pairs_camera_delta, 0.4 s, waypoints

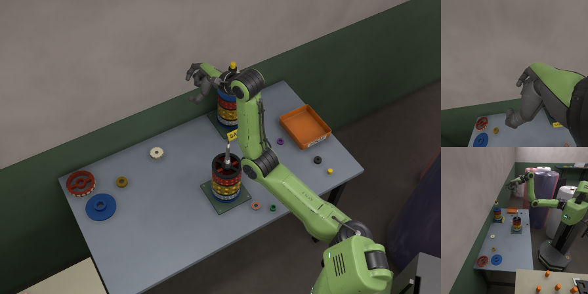R -93 -168 1343, -70 44 57, -16 -86 48, 38, tips 15 11 114, 15 83 114, 6 44 74, -10 40 66. Base. Camera 1590, 2 -58 -81

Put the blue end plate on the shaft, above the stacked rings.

position x=-1 y=+0 z=+0 rotation rx=+0.0 ry=+0.1 rz=+0.0 grip=-1 thumb thumb_x=+0 thumb_y=+0 thumb_z=-1 index index_x=+0 index_y=+0 index_z=+0 middle middle_x=+0 middle_y=+0 middle_z=-1 ring ring_x=+0 ring_y=-1 ring_z=+0 | base forward=+110 left=+0 turn_left=+0.1
